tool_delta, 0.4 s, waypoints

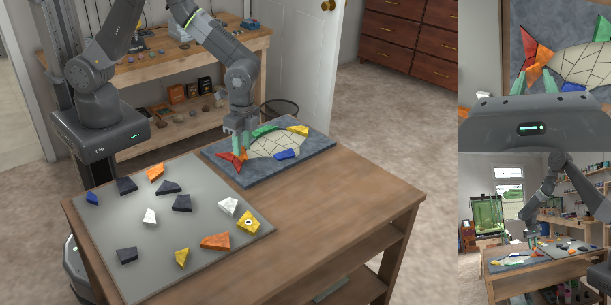R 16 652 980, -1 100 0, 65 1 76, 35. Base. Camera 719, -2 56 83, 100 3 0

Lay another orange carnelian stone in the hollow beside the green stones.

R523611509499500538465 B500500500
